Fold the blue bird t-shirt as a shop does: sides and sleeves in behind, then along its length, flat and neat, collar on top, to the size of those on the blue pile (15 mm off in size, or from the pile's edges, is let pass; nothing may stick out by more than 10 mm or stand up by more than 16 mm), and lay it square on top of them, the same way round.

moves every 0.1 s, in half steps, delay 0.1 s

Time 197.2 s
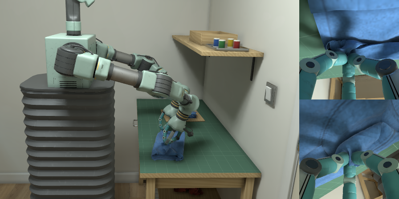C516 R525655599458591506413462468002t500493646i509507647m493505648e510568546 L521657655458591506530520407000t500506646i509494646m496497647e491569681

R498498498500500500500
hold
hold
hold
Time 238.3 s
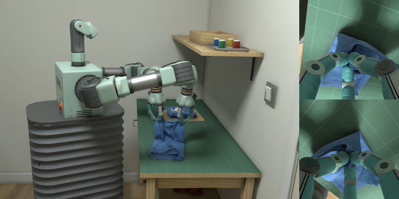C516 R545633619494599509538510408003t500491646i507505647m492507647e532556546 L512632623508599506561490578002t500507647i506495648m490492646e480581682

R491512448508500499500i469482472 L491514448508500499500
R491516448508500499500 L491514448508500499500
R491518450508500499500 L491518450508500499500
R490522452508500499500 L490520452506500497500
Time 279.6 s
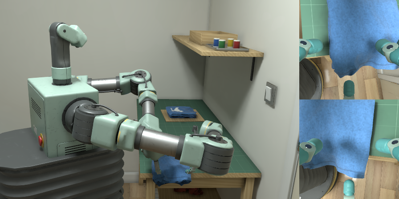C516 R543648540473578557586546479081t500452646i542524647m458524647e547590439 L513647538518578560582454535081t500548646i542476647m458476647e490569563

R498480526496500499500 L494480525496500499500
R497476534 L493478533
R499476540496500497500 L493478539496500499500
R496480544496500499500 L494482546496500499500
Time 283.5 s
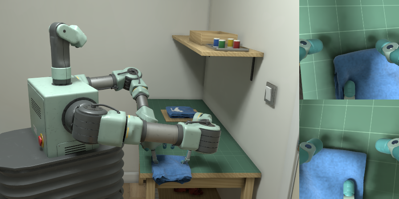C516 R541655574473583549587543475081t500451646i542524647m458524647e547594476 L510655571519583553581457539081t500549646i542476647m457476646e477573598

R496498518 L495500520
R496498516 L495500520
R496498514 L496500518
R496500512 L496500514
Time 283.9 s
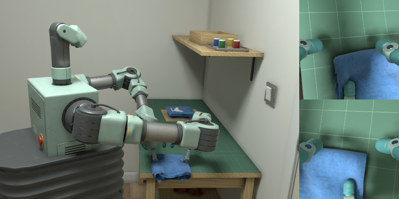C516 R541655576473583549587543475081t500451646i542524647m458524647e546594479 L510655574519583553581457539081t500549646i542476647m457476646e475573600

R497500510m499502500 L497500510m500497501
L497500508
hold
L497500504
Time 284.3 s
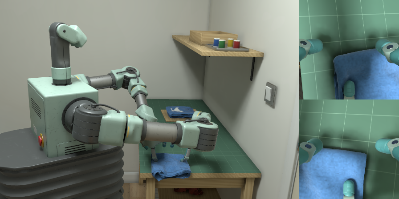C516 R541655578473583549587543475081t500451646i542524647m458524647e546594480 L510655575519583553582457539081t500549646i542476647m458476647e475572601

hold
Rm499502501
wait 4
Rm499503500
Lm499498501
hold
hold
hold
R498494502 L496496501
R498488502 L496490501
R498478500 L494480501
R498470500 L494472501m499498500
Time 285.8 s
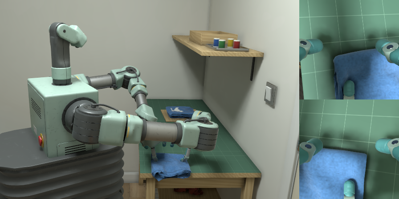C516 R541653578473583549587543475082t500451646i542524647m457526647e546593480 L510653575518583553582457539082t500549646i542476647m457475647e474571601

R498464498 L494464497
R499462496m500499500 L495462493m500500499
R500462488m501498500 L496462485m501501499
R499462480 L499464478m501502500
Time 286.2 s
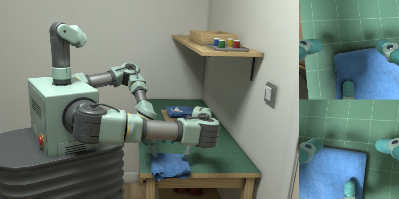C516 R541648577473583550587543475082t500451646i542524647m457526647e547590479 L509648575519583553581457539082t500549646i542476647m457474647e474567601

R500466468502500500500 L501466466502500500500
R500470456 L502470456m500501500
R501476448502500500500 L501478448504500501500
R502484444502500500500 L502484444
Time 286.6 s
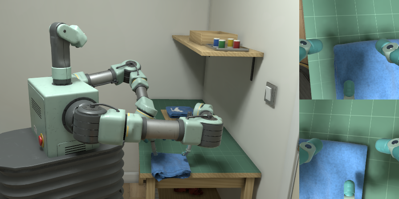C516 R542643571473582550587543476081t500451646i542524647m458525647e549587471 L510643568518582554582456538081t500549646i542476647m458476647e477564595

R502492442504500501500 L502492442504500501500
R502496440504500501500 L502496440504500501500
R502498438504500501500 L502498438504500499500
R503498436504500501500 L503500436504500499500
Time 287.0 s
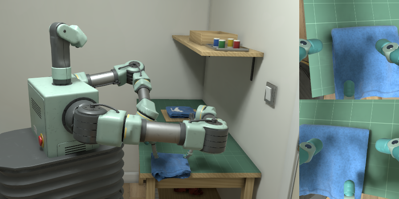C516 R543642559473581553587544477081t500451646i542524647m458525647e550587460 L511642556518580557582455537081t500549646i542476647m458476647e482563585

R502500438504500501500 L502500438504500499500
R500500441504500501500e498500443 L502500442504500501500
R501502448504500501500 L501500448504500501500
R500504454504500501500 L500504454504500501500
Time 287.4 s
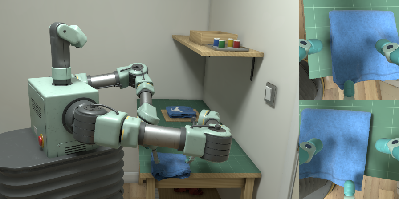C516 R543643550473579555587545478081t500451646i542524647m458525647e549587449 L511643547518579558582455536081t500549646i542476647m458476647e487564574

R500512458504500501500 L501512460504500501500
R499520462504500501500 L501522464504500501500
R500528468504500501500 L500528468504500501500
R500528474504500501500 L500530474
